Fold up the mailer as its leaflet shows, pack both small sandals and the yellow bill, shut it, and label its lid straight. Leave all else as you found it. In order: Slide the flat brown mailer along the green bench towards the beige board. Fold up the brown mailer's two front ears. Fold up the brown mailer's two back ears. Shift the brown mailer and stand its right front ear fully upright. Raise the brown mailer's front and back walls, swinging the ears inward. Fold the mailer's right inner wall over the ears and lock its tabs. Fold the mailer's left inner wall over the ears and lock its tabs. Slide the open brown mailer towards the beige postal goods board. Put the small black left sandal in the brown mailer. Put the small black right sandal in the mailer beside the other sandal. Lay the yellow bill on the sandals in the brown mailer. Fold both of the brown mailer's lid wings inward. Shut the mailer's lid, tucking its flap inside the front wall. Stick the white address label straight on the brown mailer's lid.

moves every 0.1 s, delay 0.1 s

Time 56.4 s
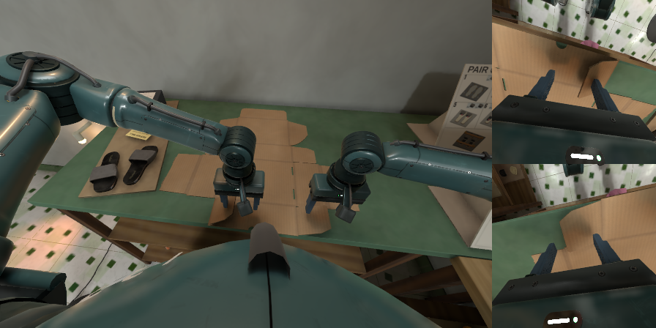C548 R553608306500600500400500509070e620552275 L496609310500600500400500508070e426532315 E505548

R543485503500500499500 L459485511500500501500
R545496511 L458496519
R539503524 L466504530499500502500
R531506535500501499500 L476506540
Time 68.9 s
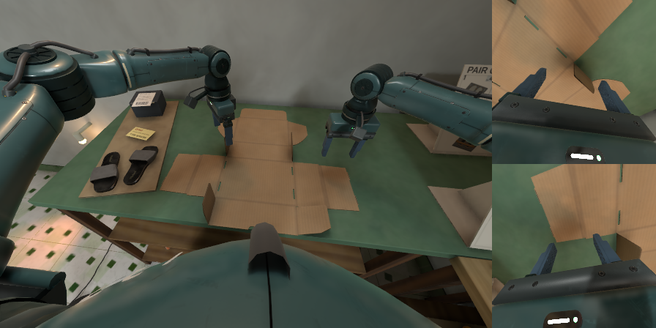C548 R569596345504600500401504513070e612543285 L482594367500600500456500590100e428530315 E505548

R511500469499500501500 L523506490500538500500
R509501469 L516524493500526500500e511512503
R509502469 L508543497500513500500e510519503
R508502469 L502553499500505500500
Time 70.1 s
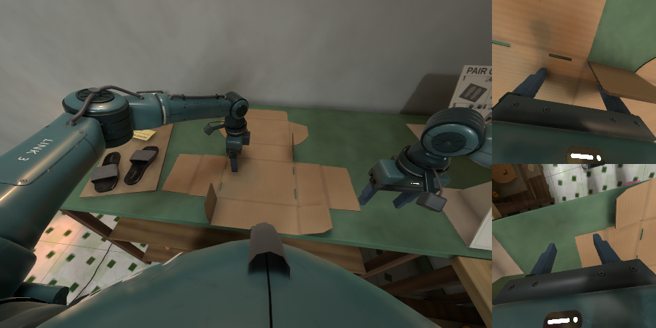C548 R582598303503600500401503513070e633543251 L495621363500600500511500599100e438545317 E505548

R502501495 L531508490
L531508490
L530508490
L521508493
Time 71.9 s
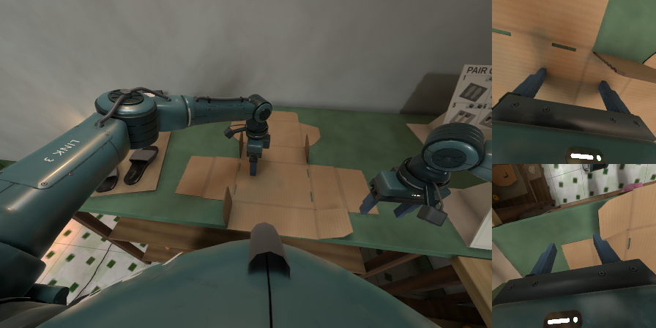C548 R582605301503600500401503512070e634544248 L509620359500600500512500599100e450546317 E505548

R495525502e497506508
R490511503
R489497503
R491488502
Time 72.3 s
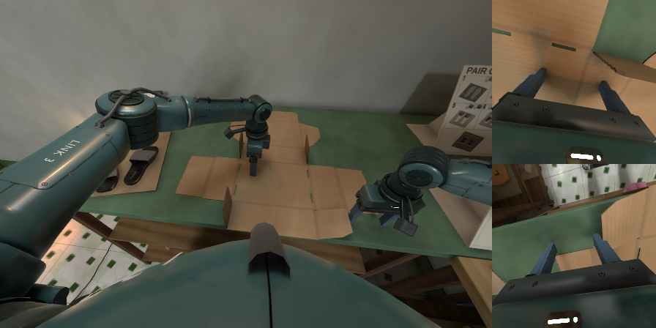C548 R580616302503600500401503513070e632547251 L509621359500600500512500599100e450546317 E505548

R488484502
R485483503 L503508498
R480483504
R475483505500500501500
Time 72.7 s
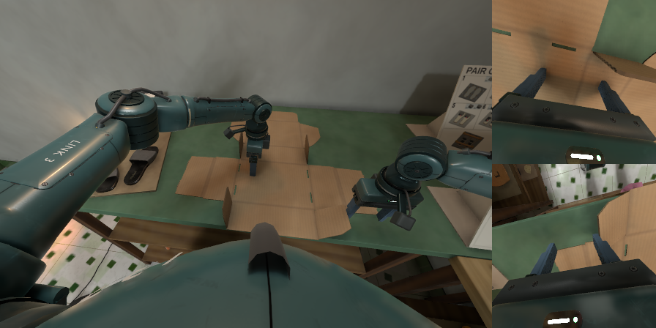C548 R576609303503600500401503512069e631546255 L509621359500600500512500599100e450546317 E505548

R469485506500501502500
R466488506500501502500
R465495505e484501531
R466502505
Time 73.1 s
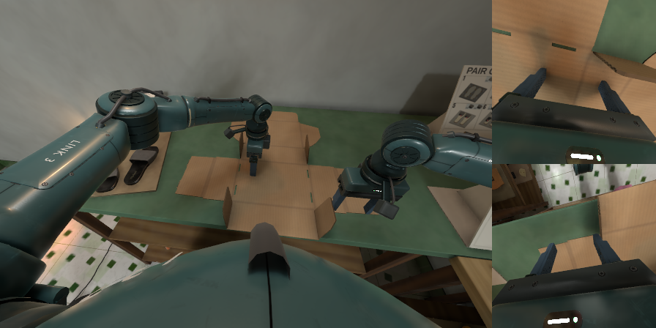C548 R564603304501600500401501513070e627547265 L509621359500600500512500599100e450546317 E505548

R467510506
R470517505
R475524504
R481528503
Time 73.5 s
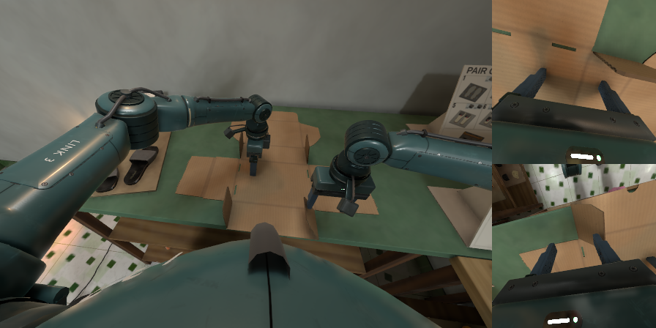C548 R550606306501600500401501513070e619550277 L509621359500600500512500599100e450546317 E505548

R487528502
R492524502
R497514501
hold
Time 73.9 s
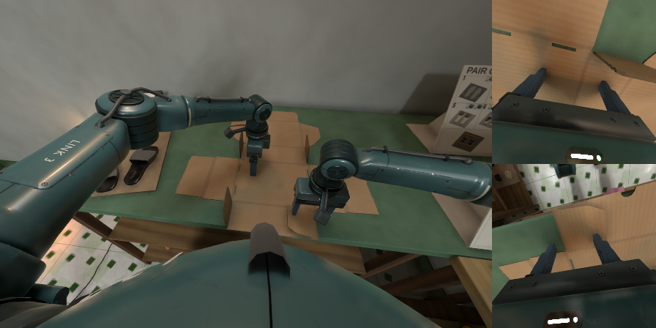C548 R543617307501600500401501513070e613556281 L509621359500600500512500599100e450546317 E505548

R500503500
hold
R502500500
R508484500
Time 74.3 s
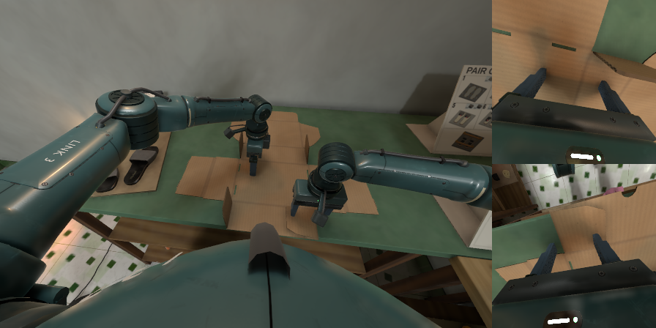C548 R543618307500600500401500513070e613557281 L509621359500600500512500599100e450546317 E505548

R516468499
R527464498e521476482
R536471496
R537477495
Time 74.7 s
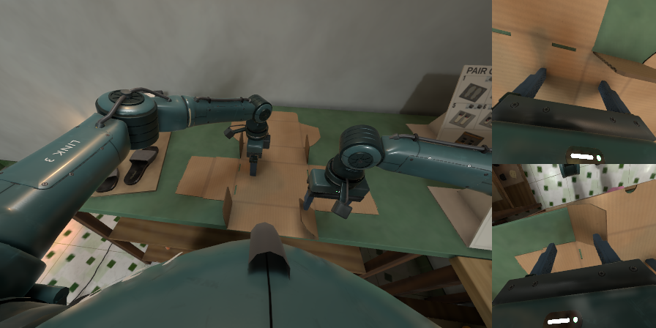C548 R551606306500600500401500513070e619551277 L509621359500600500512500599100e450546317 E505548

R532481496500497500510
R513481499500483500500 L502508496
R494482501499468500500 L502508494
R479487502499461500500 L501508493
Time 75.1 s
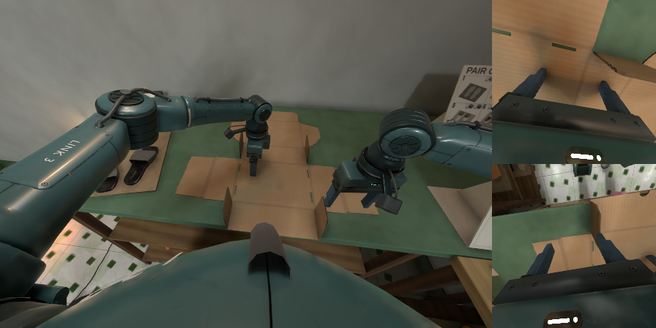C548 R561598304500600501400500503080e626545267 L509621359500600500512500599100e450546317 E505548

R471494502500460500500 L500508492
R467499501500460500500e480499529 L500508493
R466501501500459500500
R465502500500459500500
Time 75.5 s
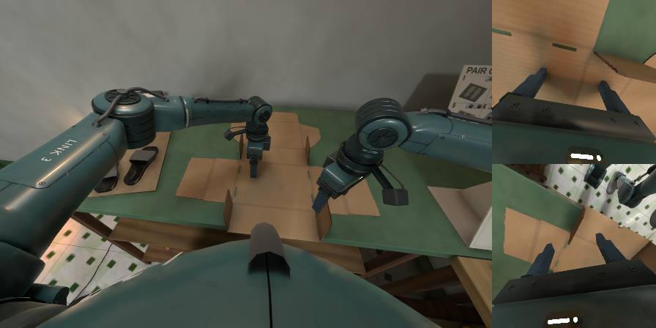C548 R548595305500600500420501441080e620544276 L509621357500600500511500599100e448546317 E505548

R465502500500460500500
R465503500500460500500
R466507500501462500500
R473523497504473499500
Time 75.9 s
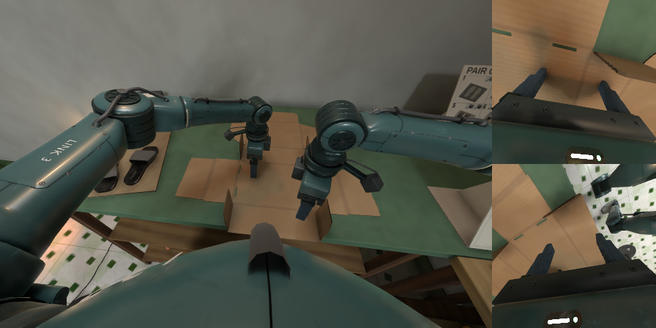C548 R533596304501600501467501405080e608545288 L509621357500600500511500599100e448546317 E505548

R481540494508485498500e482517510
R487550493511493498500e486523505
R490548493511498499500e487525502
R494530495507500500500
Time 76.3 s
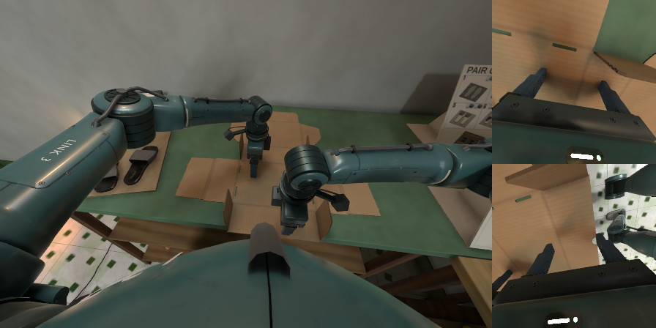C548 R526610302502599511488511401080e600552294 L509620357500600500511500599100e448546317 E505548

hold
hold
hold
hold
R503508499
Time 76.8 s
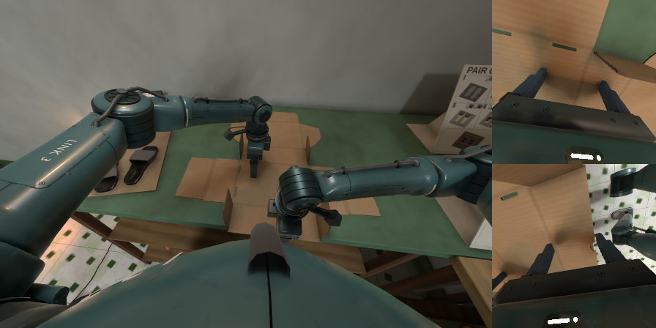C548 R524617301502598517488517402080e598556294 L509621357500600500511500599100e448546317 E505548

R505514499500500499500
R505511504
R502504509500500500500
R501501507
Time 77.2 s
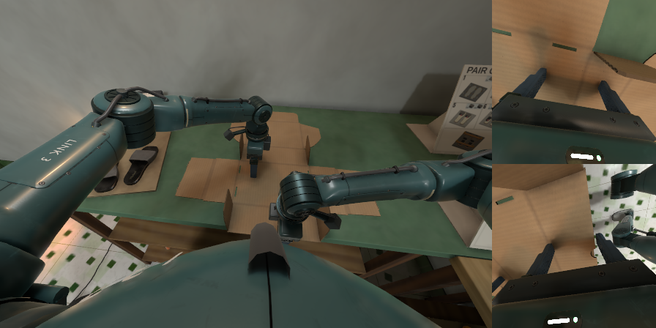C548 R526621301503598517488518402080e599558293 L509621357500600500511500599100e448546317 E505548

R501499505
R500496505
R500492505
R500487506
